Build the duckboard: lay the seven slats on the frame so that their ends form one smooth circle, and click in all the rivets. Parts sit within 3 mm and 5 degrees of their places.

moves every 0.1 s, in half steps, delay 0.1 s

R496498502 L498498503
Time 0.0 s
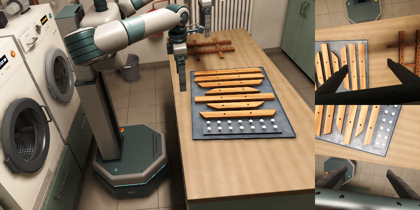C537 R513641473500600500502500400128e441572427 L553635582500600500497500600128e525580662

B501497496
B503491487
R498498499 B506481473
B509472460
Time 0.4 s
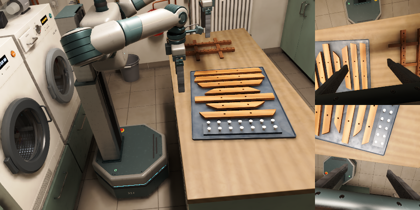C537 R510640470500600500500500400128e440572425 L554635578500600500500500600128e527580659

B512462447
B513455437
L496498495 B514450429
B515446424
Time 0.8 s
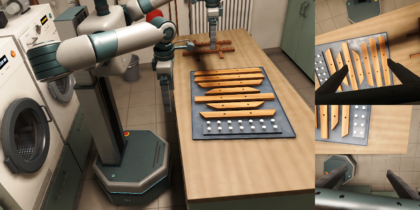C537 R497641438499600500484500401128e421572408 L556636538500600500516500599128e541580627

B515444421
B515444421
B515446423
B514449428
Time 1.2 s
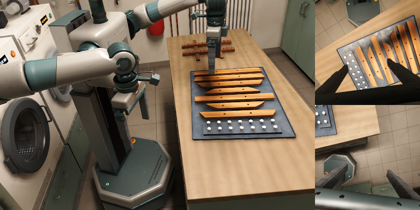C537 R467641399500600501463500407128e388572387 L548636483500600500537500593128e553580574

B513454435
B511462445
B509470456
B506479470
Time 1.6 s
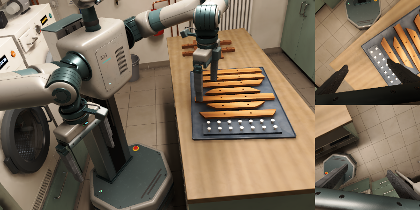C537 R439641374500600501447501415128e357572375 L533635443500600501553499585128e554580529

B504489484
hold
hold
hold
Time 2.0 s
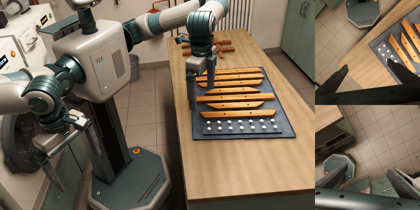C537 R432641369500600500443500417128e347571373 L528635434500600500556500583128e553580515

hold
hold
hold
hold
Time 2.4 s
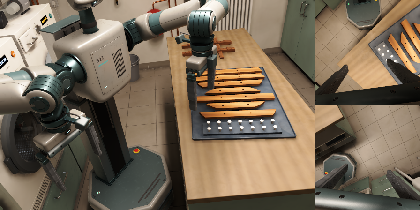C537 R432641369500600500444500417128e347572373 L528635434500600500556500583128e553580515

hold
hold
L502500504
L509502508500498500500
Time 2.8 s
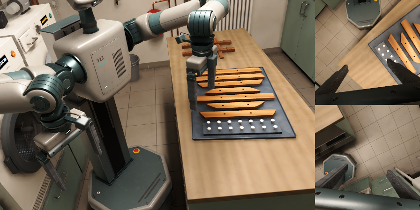C537 R432641369500600500444500417128e347572373 L529635434500600500556500583128e553580515

L522508518499496502500
L535512531497494501500
L549518542497492501500
L562524552497490501500
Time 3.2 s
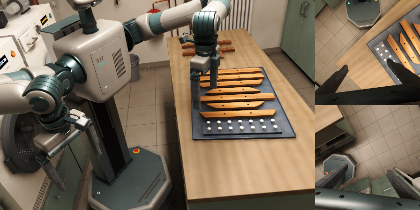C537 R432641369500600500444500417128e347572373 L532637437499600500554501584128e554581518

L572530563496488502500
L577536573496486502500e538546583
L583542587496484502500e539554592
L587548599499482502500
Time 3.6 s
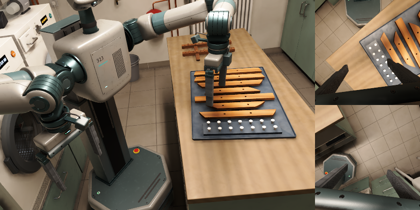C537 R432641369500600500444500417128e347572373 L544642447498600498548503587128e560586529

L588554609499480502500
L586558616499478502500
L580562625499478502500
L573562632500478500500
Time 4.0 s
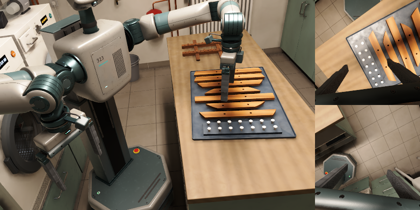C537 R432641369500600500444500417128e347572373 L559651464498600496538504592128e566595548

L568564636501480498500e503554629
L560562638503480499500e495552626
L551560638503480499500e488552622
R499498502 L542556634503480499500
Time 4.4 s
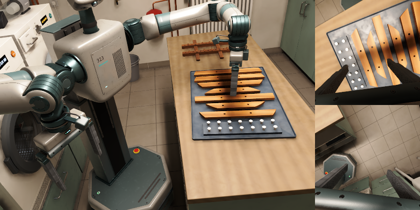C537 R432641369500600500444500417128e347572373 L570662486498600496527504596128e567604570

L532552628504482498500
L525548619504482498500
L518542608506484499500
L512534594504486500500
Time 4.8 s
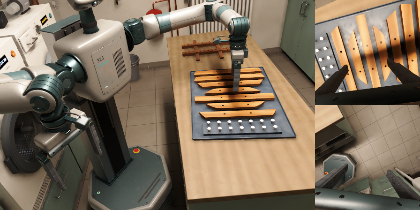C537 R432641369500600500444500417128e347572373 L576671507499600498516503599128e563610590

L507528580504490500500
L504522566503492499500
L503516549503494499500
L500508531
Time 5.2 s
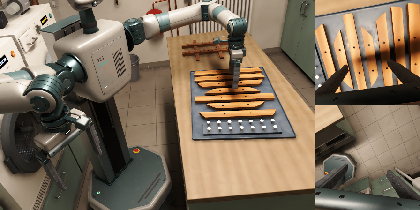C537 R432641369500600500444500417128e347572373 L578676518499600499511501599128e559613602

hold
hold
hold
hold
hold
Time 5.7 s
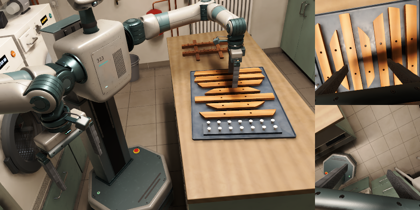C537 R432641369500600500444500417128e347572373 L578677522500600500509500600128e558614605

hold
L496496502
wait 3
L499502502500500500460
L499522502498500499460
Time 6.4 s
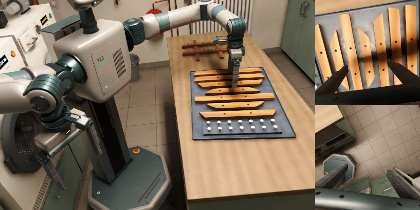C537 R432641369500600500444500417128e347572373 L578677522500600500509500600128e558613605

L499546502499500497460
L499560502499500497464
L499558502
L499540502
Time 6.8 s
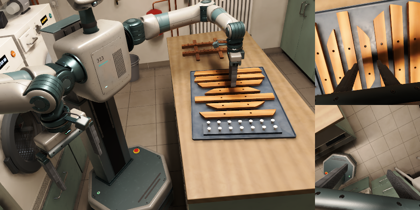C537 R432641369500600500444500417128e347572373 L578682522500600500509500600052e558616605

hold
hold
hold
hold
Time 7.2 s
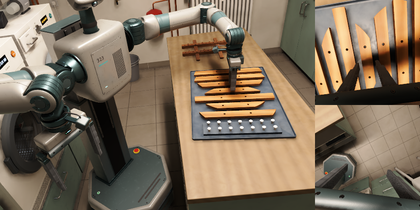C537 R432641369500600500444500417128e347572373 L578688522501600500509500600052e558618605

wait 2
L500516500
L500532500501500503500
L499538502
L499532502
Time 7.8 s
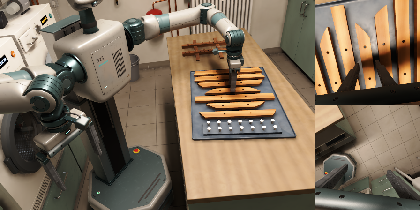C537 R432641369500600500444500417128e347572373 L578691522500600500509500600052e558619605

hold
hold
hold
L499500502500500500473
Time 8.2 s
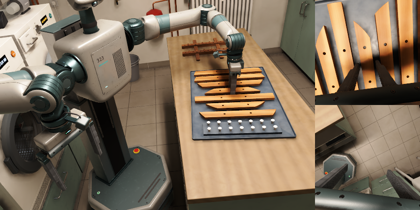C537 R432641369500600500444500417128e347572373 L578694522499600500509500600052e558620605

hold
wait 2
L499494502
L499474502
L496450507
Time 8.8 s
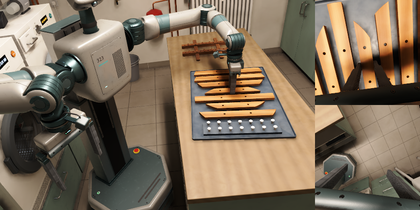C537 R432641369500600500444500417128e347572373 L578694522499600500509500600039e558620605

L488424528498498499500
L476414558500494500500
L466426592501486498500
L459448616503476499500
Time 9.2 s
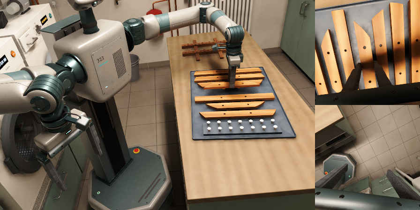C537 R432641369500600500444500417128e347572373 L577684526500600500508500600039e556617609

L454474627504466500500
L454488627503460502500
L455496623505456503500
L456498616505454503500
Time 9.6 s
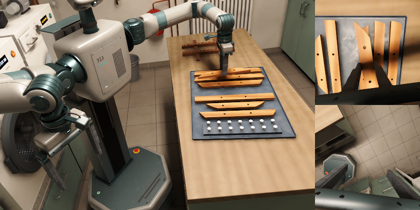C537 R432641370500600500444500417128e347572373 L571678543501600501495499600039e545615626

L458498613506452501500
L458498613506452501500
L458498613505452503500
L457498612505452503500
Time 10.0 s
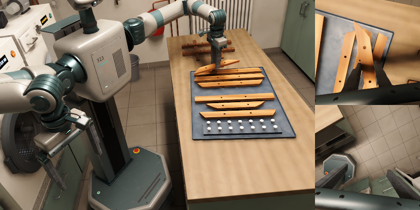C537 R432641369500600500444500417128e347572373 L564678562499600503469497595039e531614640

L457498612505452503500
Re503496499 L457500612505452503500e401500561
L457498612505452503500
L458498610503452502500
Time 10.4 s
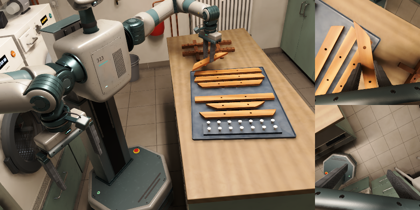C537 R432641370500600500444500417128e347572373 L557678583496600506441493581039e515613652

L458498610503452502500
L458500610502452504500
L457498612504452505500e398500536
L458498610504452505500
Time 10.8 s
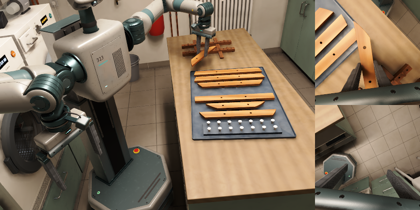C537 R432641370500600500444500417128e347572373 L551678599493600505424491564039e497613660

L458498610504452505500
L458500610502454504500
L455500611502454504500e405496517
L456500614502454504500e410500512
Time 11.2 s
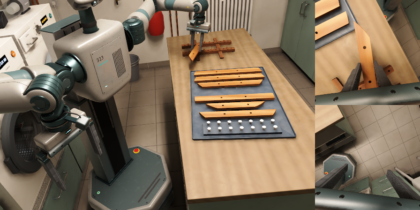C537 R432641370500600500444500417128e347572373 L545678617489599505409488540039e481613664

L451502620501456506500e413480507
L453506626501460506500e420466504
L453514626502470504500
L455522618502480501500
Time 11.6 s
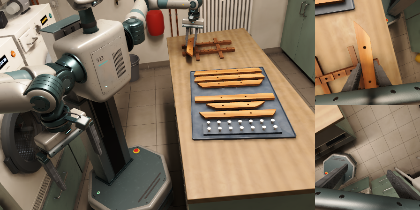C537 R432641370500600500444500417128e347572373 L536679639485599501402485513039e467610666

L465534591503490499500
L477536561
L488528530
hold
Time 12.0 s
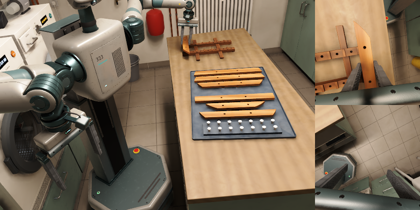C537 R432641370500600500444500417128e347571373 L531684656484599500401484504039e458608666

hold
hold
hold
hold
hold
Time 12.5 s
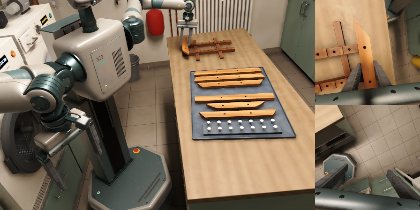C537 R432641370500600500444500417128e347571373 L530686657484599501401484504039e457609666

hold
L501498498
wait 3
L497498501
hold
L497502501
L498510503
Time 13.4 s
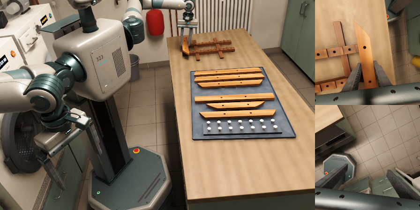C537 R432641370500600500444500417128e347571373 L530686657484599501401484504039e457609666

L498518503
L498522503e500514500
L500518500
L503512499
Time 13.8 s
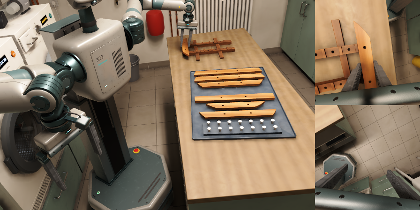C537 R432641370500600500444500417128e347571373 L530689657484599501401484504039e457609666

hold
hold
hold
hold
L500500500500500500510
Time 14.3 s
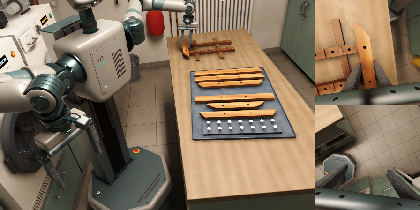C537 R432641370500600500444500417128e347572373 L531690657484599501401484504039e458611666

L500500500500500500508
hold
hold
L498486499
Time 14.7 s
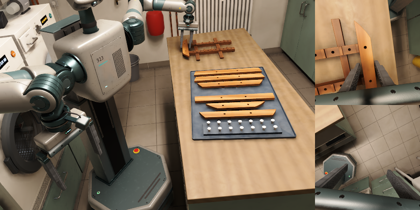C537 R432641370500600500444500417128e347572373 L531690657484599501401484504047e458611666

L499464497
L506444478500498500505
L520438444498494499500e526486500
L535448409498486499500e545492500
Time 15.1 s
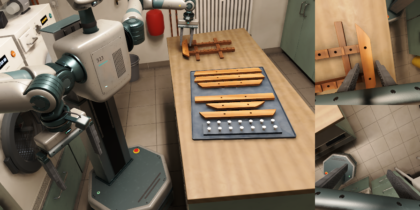C537 R432641370500600500444500417128e347572373 L531684656484599501401484503052e458609666

L547466383499476497500e561504500
L550482378499466497500
L548490381500460496500
L545496389500454496500
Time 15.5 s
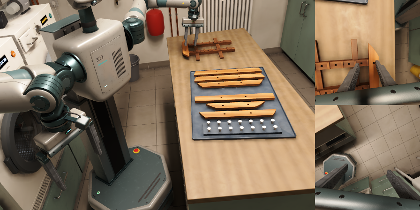C537 R432640369500600500444500417128e347571373 L539679637486599499402486490052e467608666

L542498394500454496500e565506493
L541498396500452496500e573510489
L541498396500452496500e570514489
L542498394501452494500
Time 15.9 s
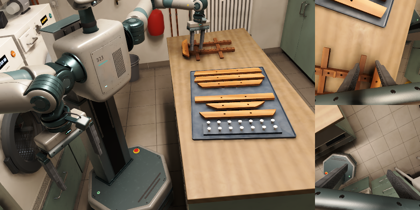C537 R432641370500600500444500417128e347572373 L545679622489599497406488467052e479609665

L541498396501452494500
L541498396501454494500
L541498396500454496500
L543498397502454497500
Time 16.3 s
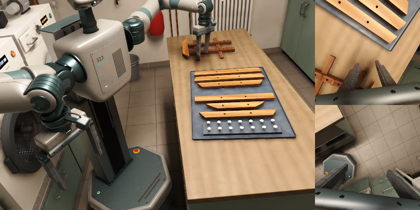C537 R432641369500600500444500417128e347572373 L553679602493600495420492440052e492610662

L542498399502452497500
L543498397502452497500
L542498399502452497500
L540498398502452497500
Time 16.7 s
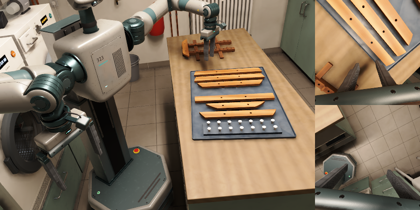C537 R432641369500600500444500417128e347572373 L560679587496600496437494423052e508611655

L542498399505452496500
L540498398505452496500
L541498396504454498500
L543500393504454498500
